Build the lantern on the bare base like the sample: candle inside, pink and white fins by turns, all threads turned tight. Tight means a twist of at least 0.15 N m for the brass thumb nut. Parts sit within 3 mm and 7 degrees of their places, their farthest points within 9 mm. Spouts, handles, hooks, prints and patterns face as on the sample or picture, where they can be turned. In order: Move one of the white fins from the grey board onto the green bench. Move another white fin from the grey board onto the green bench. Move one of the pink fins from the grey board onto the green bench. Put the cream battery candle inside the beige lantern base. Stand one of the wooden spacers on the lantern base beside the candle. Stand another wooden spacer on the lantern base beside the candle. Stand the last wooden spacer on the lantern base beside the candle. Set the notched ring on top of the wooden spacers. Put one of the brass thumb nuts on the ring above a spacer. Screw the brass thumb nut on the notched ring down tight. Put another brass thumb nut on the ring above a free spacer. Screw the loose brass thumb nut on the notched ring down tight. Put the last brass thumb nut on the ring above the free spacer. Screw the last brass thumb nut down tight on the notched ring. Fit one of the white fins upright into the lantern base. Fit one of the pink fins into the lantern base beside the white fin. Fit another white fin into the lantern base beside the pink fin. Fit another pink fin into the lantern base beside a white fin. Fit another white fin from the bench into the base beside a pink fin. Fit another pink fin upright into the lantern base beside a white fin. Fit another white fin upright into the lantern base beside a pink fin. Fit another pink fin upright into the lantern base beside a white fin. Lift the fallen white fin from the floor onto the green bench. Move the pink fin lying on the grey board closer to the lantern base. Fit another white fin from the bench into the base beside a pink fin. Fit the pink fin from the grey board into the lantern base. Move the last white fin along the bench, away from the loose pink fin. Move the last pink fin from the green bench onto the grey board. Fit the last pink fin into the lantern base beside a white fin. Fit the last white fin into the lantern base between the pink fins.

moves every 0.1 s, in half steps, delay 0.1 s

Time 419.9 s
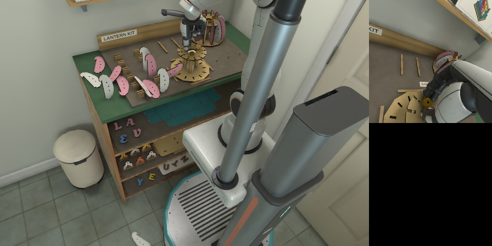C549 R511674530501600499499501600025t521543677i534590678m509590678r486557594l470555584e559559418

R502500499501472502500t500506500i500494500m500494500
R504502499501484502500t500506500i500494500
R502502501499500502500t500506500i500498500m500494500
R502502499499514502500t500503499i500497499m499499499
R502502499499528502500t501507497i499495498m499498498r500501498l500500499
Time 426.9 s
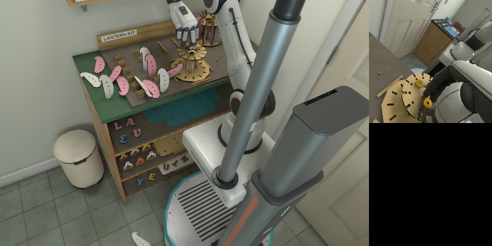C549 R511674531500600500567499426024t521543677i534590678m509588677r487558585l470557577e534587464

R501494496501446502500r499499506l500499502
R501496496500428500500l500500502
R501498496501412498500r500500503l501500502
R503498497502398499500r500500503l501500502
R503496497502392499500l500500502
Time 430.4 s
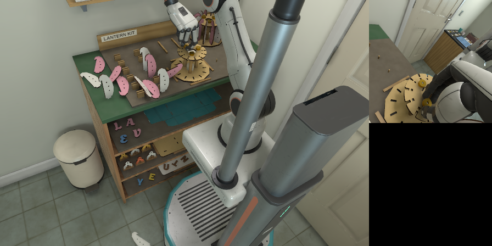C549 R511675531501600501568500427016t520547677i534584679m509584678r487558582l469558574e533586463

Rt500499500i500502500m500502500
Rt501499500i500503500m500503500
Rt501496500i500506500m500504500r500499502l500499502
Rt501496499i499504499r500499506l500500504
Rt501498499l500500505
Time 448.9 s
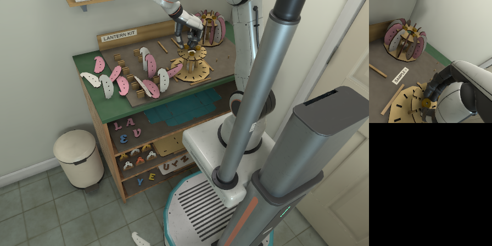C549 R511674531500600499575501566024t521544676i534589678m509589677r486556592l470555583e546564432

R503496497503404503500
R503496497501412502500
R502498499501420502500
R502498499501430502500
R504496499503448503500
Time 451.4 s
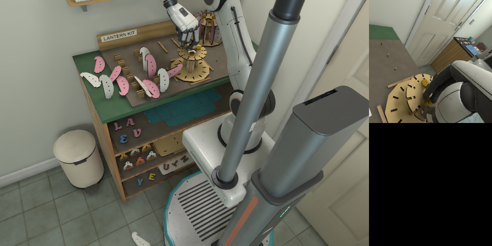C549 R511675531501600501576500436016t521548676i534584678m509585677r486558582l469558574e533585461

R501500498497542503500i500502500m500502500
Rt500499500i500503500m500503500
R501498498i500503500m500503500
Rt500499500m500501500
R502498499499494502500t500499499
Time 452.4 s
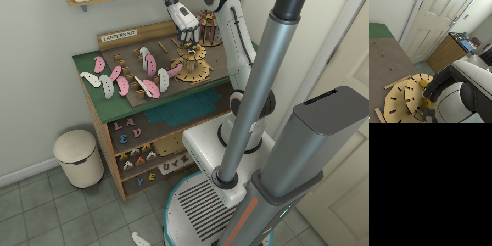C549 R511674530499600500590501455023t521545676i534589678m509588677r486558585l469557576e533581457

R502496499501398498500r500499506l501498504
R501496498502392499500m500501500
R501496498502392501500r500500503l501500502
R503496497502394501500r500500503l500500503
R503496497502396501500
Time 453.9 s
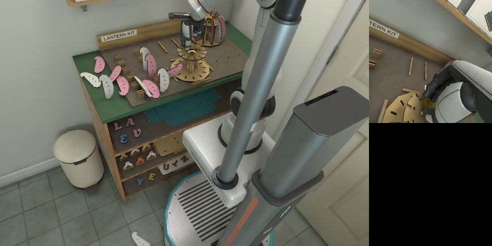C549 R511675530500600499484500599018t522547677i534586678m509587678r486557593l469556585e560559417

R502500499500514500500t500501500i500499500m500499500
R502500499500528500500t500505499i499497499m500497499r500501499l501500499
R502500501500540500500t501508497i499494498m499494498r500500496l501501496
R500500500500556500500t501510497i498493498m499494498
R500498500501570498500r500500496l501501496
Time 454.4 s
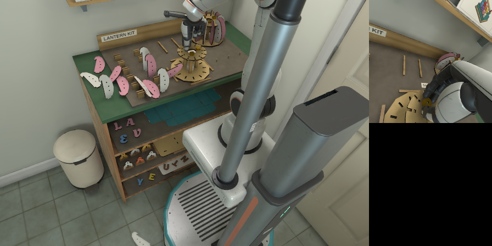C549 R511675530499600500515501599014t521549676i534585678m508584678r486557590l470557581e558560419

R500498500501578498500t501510497i499493498r500500496l501501497
R500498500499588498500r499500496l501501497
R500498500498598499500t501511497i499493498r499501496l500500497
R500500500498602499500r500501496l500500497
R500500500496602499500r500501496l500500497
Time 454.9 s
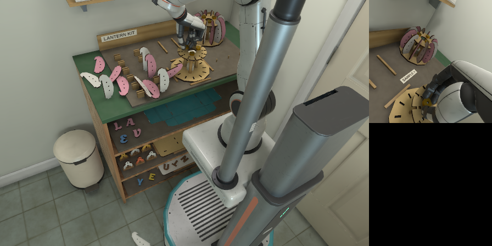C549 R511675530499600501584500554014t521549676i534584678m508584678r486557585l470558577e544565434

R500500500496606499500
R502500501496610499500r499501497l500501497
R501500498496614501500
R501500498496614501500t502509498i499495499
R502500501496602501500t501503499i500498499m500499499r500500501l500500501
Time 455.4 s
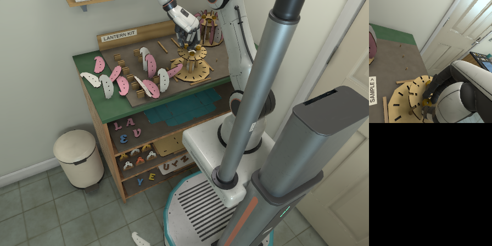C549 R511675531500600501589500455014t520549676i534584678m508584678r486558580l469559573e533581457

R502500501497586503500t500499500i500501500m500501500l500499502
R502500499497552503500t500499500
Rt500499500i500503500m500502500
R501498498499502502500t500499500i500503500m500503500l501500500
Rt500497499i500504500m500504500
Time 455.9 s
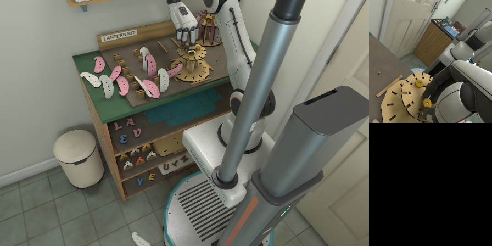C549 R511675531500600500564500423019t520546677i534586678m508586677r486558582l469558575e534587465

hold
R501500498499498502500i500502500m500502500r500500501
R501498498499486502500t501499500r500499503l500499502
R501494498500470500500t501500501r500501506
R501494498502448501500m501501500r500499508l501498508
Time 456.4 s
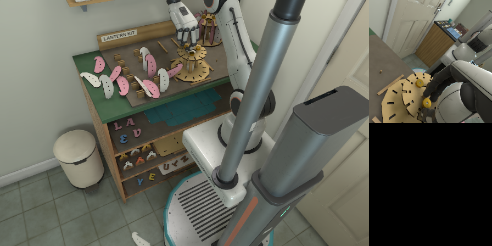C549 R511675531499600500572500430025t520543676i534589678m508589678r486557585l469557576e534586463

R502498499502430501500i499500500l501499506
R503498497500412500500t501500500r500499506l501499505
R503496497501400498500r500500503l500500503
R503496497502392499500
R501496496502392501500r500500501
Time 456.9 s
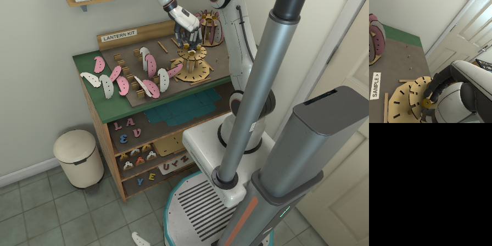C549 R511675530499600499600501506025t521543677i533589678m509590678r486557593l469556584e536573446

R502498499502392501500l501500501
R502496499504394501500
R503496497504398501500
R503496497504400501500
R503498497501410502500
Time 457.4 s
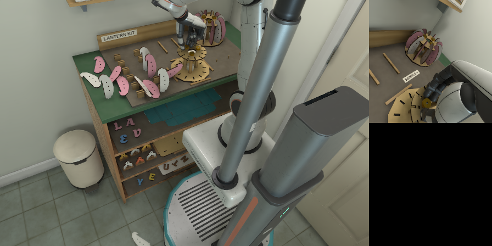C549 R511675530500600499551501586025t521543677i533589678m509590678r486557594l470556585e552561425

R503498497501422502500
R502498499503432503500
R504496501503444503500
R504496501501456502500t500502500i500497500m500498500
R504500501501470502500t500505500i500495500m500496500
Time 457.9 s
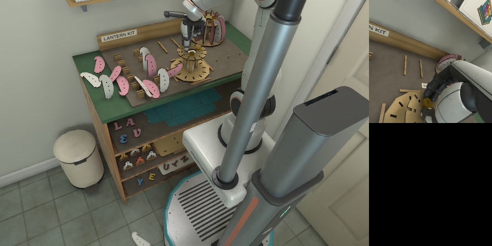C549 R511675530500600499492501600025t521543677i533589678m509589678r486557594l470556585e559559417

R502502501501482502500i500495500m500496500
R502502501499496502500t500505500i500494500m500495500
R502500499499510502500t499500500i500499500m499500500
R501500498500526500500t500504499i500497499m500499499r500500499l500500499
R501500496500538500500t501509497i499496498m500497498r500500496l500500496
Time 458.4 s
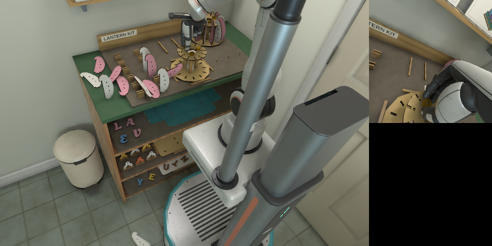C549 R511675530499600499494501600017t521547677i534585679m509587678r486557594l470556585e559559418

R502500499500554500500t501511497i499494498m500495498l501500496
R502498501501568498500r500500496l501501496
R500498500501576498500t501508498r500500496l501501496
R500498500499586498500r500500496
R502498501498596499500r500501496l500501497
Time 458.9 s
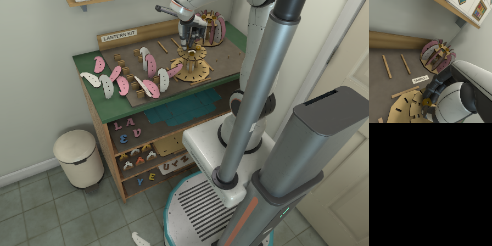C549 R511675530499600500555500583014t521549676i534584678m509585677r486557587l470557578e551562425

R500500500498600499500t501509497r500501496l500501497
R500500500497602497500
R500500500496606499500r499501496l500501497
R500500500496612499500
R502500499496614501500
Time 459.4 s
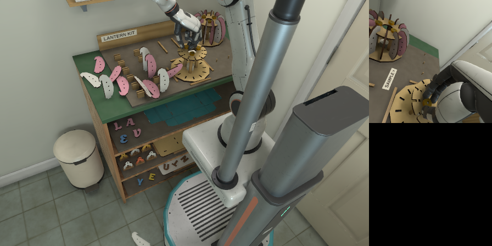C549 R511675531500600501600500500014t521549676i534584678m509585677r486558582l469558574e536574447

R500502500496612501500t501508498m500497499r500501499l500501498
R502500501498602501500t501504499i499498499m500499499l500500499
R502500501497590503500t500499500i500501500m500501500r500500501l500500501
R502498499497560503500
Rt500499500i500502500m500502500
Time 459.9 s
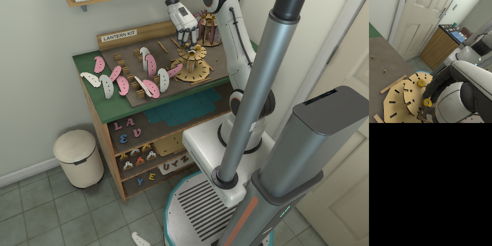C549 R511675531501600500565500424017t521547676i534585678m509585677r486558582l469559574e534587464

Rt500499500i500503500m500503500
R501500498499500502500t500498500i500503500
hold
hold
R502496499499488502500i500502500r500499503l501498503
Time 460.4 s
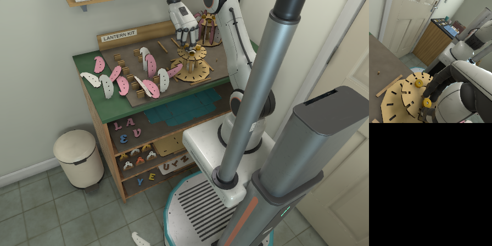C549 R511675531500600500563500423023t520544676i534588678m509588677r486558582l469559574e534587465

R502494499500472500500t501499500m500501501l501498504
R501494498502452501500r500499508l500499503
R501496498502434501500l501497504
R501496496500416500500r500500506l501498504
R503498497501400498500r500500503l501498504
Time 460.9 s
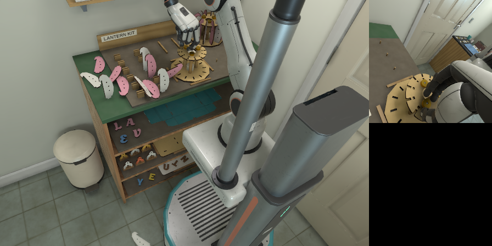C549 R511675531499600499593501463025t521544676i534590678m509589678r486557591l470555580e533580455

R503498497502392499500r500500503
R501496496502392501500l500500502
R501496498502394501500
R502496499504394501500l500501502
R503496497504398501500
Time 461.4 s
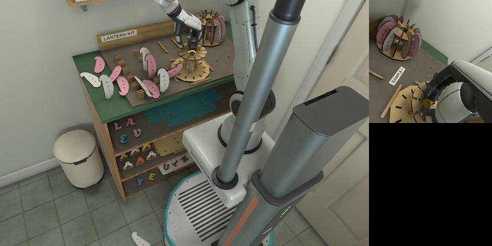C549 R511675531500600499581501559025t521544676i534590678m509589678r486557594l469555583e544565434

R503496497502402501500
R502498499502406501500
R504498499503418503500
R505498497503428503500
R502496499501442502500
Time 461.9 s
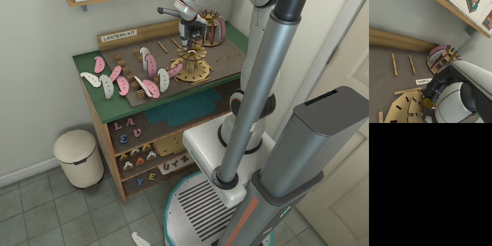C549 R511675530501600499512501599025t521544676i534590678m509589678r486557594l469555584e558560419

R502496501501454502500i500498500m500499500
R504500501501468502500t500504500i500494500m500495500
R504502501501478502500
R502500501501494502500t500504500i500494500m500495500
R502500499499508502500t500500501i499494500m500500499
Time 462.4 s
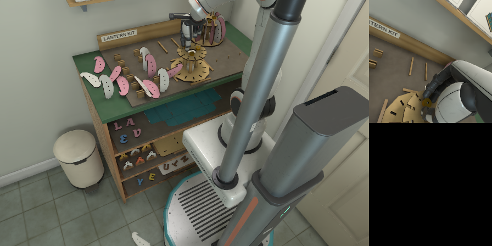C549 R511675530500600500485500599017t521546677i534585678m509585678r486557594l469555584e560559417

R501500498500522500500t500502499i499498499m500498499
R501500498500536500500t501507498i499497498m500496498r500501497l501501497
R501500498500552500500t501511496i499495497m500494498r500500496l501501496
R502498499500566500500t501510497r500500496
R502498499501578498500r500500496l501501496
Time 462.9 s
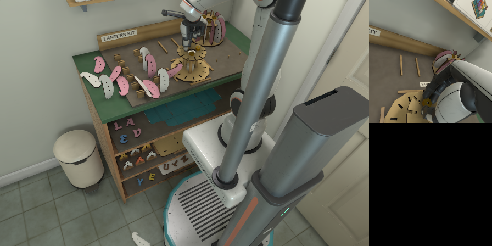C549 R511675530499600500524501597014t522549676i534584678m509584677r486557590l470556581e557560420

R500498500499588498500i498494498r500500496
R500498500499596498500r500501496l501501497
R500498500499600498500r500501496l500501497
R500498500499602498500
R500500500496606499500r499501496l500501497
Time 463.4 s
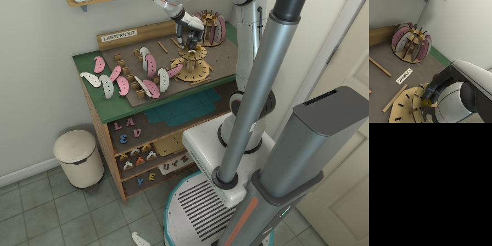C549 R511675530499600501590500543014t521548676i534584678m509584677r486558584l470558576e542567437

R500500500496612501500
R500500500496614501500i499495499r499501497l500501497
R501498498498616499500
R500498500498606501500r500502498
R502498501498592501500
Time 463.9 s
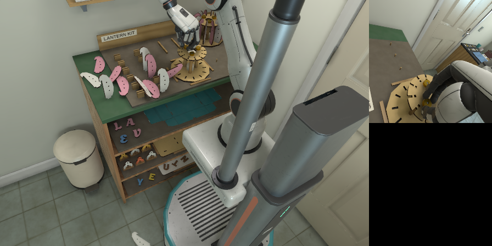C549 R511675531500600501582500443014t521548676i534584678m509584678r486559580l469559573e533583459

R502498499498562501500
R501498498497528503500r500502499
hold
R501498498499500502500
hold
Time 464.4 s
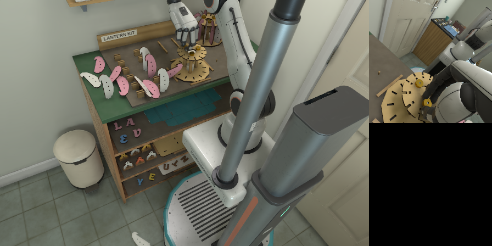C549 R511675531500600500563500423014t520548676i534583678m509584678r486561579l469559572e534587465

hold
R501496496t501504499i500498499m500498499
R501496496500498500500t500499500i500501500m500501500
R501496496500494500500
R501496496500492500500t500499500i500502500m500502500
R501496498500488500500t500498500i500502500m500503500
R501496498500480500500t500498500i500503500m500503500
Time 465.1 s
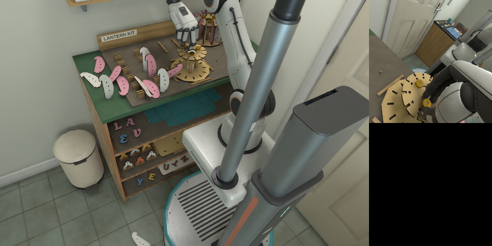C549 R511675530500600500568500427019t520546676i534586678m509586678r486561579l469559572e534586463

R501496498500462500500
R502496499500440500500t500501500m500502500r500500501l500500501
R501496496502418501500t501500500i500502500r500500504l500499502
R503498497502402499500r500499506l501497507
R503496497502394499500t501499500m500501500r500497510l500498505
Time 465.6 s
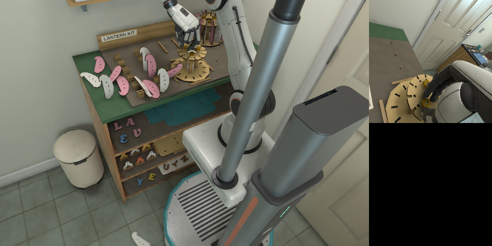C549 R511675530499600500598501480023t521545676i534589678m509589678r486561583l469558575e534577451

R502496499502392499500l501498508
R503496497502394501500r499500504l501499506
R503496497502396501500r500500503l501498504
R502496499502398501500l500500502
R502498499502400501500r500498503l500500501
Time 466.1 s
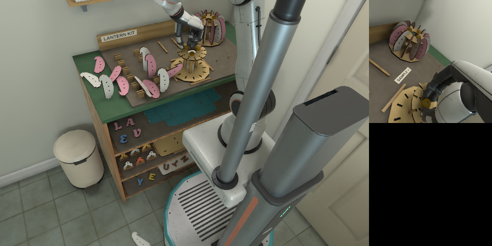C549 R511674530500600499570501572024t521544676i534589678m509590678r486558592l470555584e547563430

R503498497502408501500r500499502
R503496497503418503500
R502496499503428503500
R504498499501438502500
R504498499501450502500t500499500i500499500
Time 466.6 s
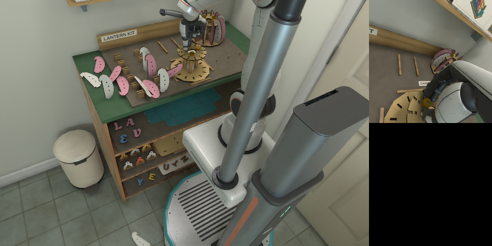C549 R511675530501600499503501600024t521544676i534589678m509590678r486557594l469555584e558559418

R504498501501466502500t500503500i500494500m500495500
R502500501501478502500
R502502501501492502500i500494499
R502502499499508502500t500503501i500499500m500501500
R502500499499522502500t500499500i499498500m500499500
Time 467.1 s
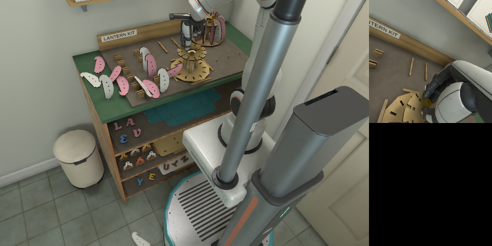C549 R511675530500600500487500599018t522547676i534585678m509586678r486557594l469555584e560559417

R502500499500534500500t500503499i499496499m500497499r500500498l501500499
R501500498500550500500t501507497i499493498m499494498r500500496l501501496
R501500498500566500500t501509498r500500496
R502498499501576498500t501509498i498493498m500494498r500500496l501501496
R502498501499586498500r500500496l501501497
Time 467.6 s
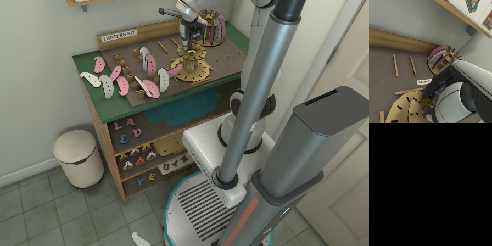C549 R511675530499600500537500593014t521549676i535584678m509584677r486557589l470556580e555560422

R500500500499594498500r500500496l501501497
R501500498499600498500r500501496l500501497
R501500498498602499500t503508498r500501496l500501497
R501500498496606499500t504508498r499501496l500501497
R501502498496610499500
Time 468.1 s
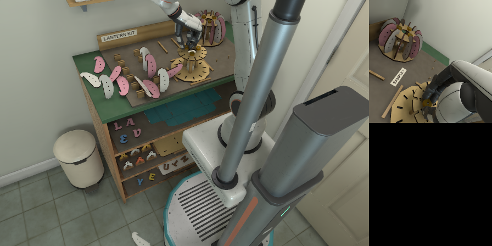C549 R511674531500600502597500525014t518548676i534583678m509585678r486558583l470558575e539570441

R501502498496612501500t507509498m499495498r499501497l500501497
R501504498496612501500t506507499i499495499r500502498
R501506498496606501500t504503500i500496499m500499500r500502500l501500500
R501508498497594503500t501502500m500499500r500501502l501499503
R502508499497568503500
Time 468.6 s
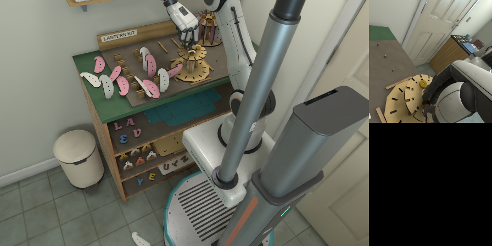C549 R511674530501600502573500432007t521552676i534579677m509581677r486560582l470559574e533585462

R502508499497530503500t501504499i499497500m500497500l500499501
Rt502506498m500497499r500500499
R501508498t503507498i499497499m500497499l500500499
Ri499497499m500497498r500501498l500501498
Rt502504499i499499499m500498499r500501499l500501499
R501504498t502497501i500504501m500503500r500499503l501498503
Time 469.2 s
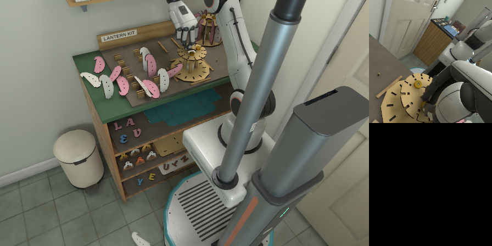C549 R511674530501600501563500422003t520555675i533577677m509581677r486560581l469559574e534587464

R501502498498490501500t501491502i501511501m500508501r500498505l501498505
R501502498498476501500t501488502i501512501m500510501r500497511l501497509
R501502498499456502500t501487502i500512501m500507501
R502500499499434502500t500491501i500505500l501499505
R503496497499416502500t500497500i500501500r500500503l501500502
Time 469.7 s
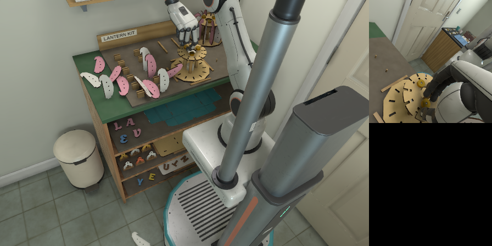C549 R511674530500600500584500445028t522542677i534591678m509590678r486557593l470555583e533583459

R502496499502402501500t500501500
R502496499502392501500
R501496498500390500500
R501496496502390501500
R502498499502392501500
